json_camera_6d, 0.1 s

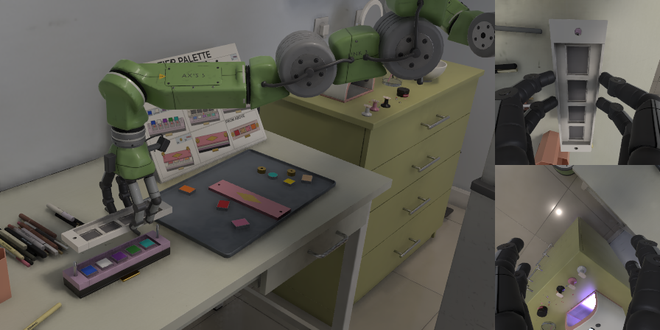R 395 -243 1576, -7 90 44, -100 -5 -5, 126, tips 18 -74 147, 18 74 147, -18 74 147, -18 -74 147. L -222 92 1097, -6 90 44, 71 35 -61, 50, tips 18 32 146, 18 -34 146, -18 -33 146, -18 33 146. Base. Camera 695, 6 -90 -44
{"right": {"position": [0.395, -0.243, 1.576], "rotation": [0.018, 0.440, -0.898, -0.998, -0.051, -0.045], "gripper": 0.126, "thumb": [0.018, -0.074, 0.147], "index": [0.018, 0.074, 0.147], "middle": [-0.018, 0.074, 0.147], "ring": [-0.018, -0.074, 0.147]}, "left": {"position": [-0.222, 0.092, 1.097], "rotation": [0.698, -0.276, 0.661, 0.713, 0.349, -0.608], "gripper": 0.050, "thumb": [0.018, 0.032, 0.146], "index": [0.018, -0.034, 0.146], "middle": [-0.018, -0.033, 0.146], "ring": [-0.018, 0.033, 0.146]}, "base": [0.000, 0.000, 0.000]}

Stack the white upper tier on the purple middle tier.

{"right": {"position": [0.395, -0.243, 1.576], "rotation": [0.018, 0.440, -0.898, -0.998, -0.051, -0.045], "gripper": 0.126, "thumb": [0.018, -0.074, 0.147], "index": [0.018, 0.074, 0.147], "middle": [-0.018, 0.074, 0.147], "ring": [-0.018, -0.074, 0.147]}, "left": {"position": [-0.227, 0.108, 1.100], "rotation": [0.690, -0.277, 0.668, 0.721, 0.346, -0.600], "gripper": 0.035, "thumb": [0.018, 0.015, 0.142], "index": [0.018, -0.008, 0.139], "middle": [-0.018, -0.009, 0.139], "ring": [-0.018, 0.008, 0.139]}, "base": [0.000, 0.000, 0.000]}
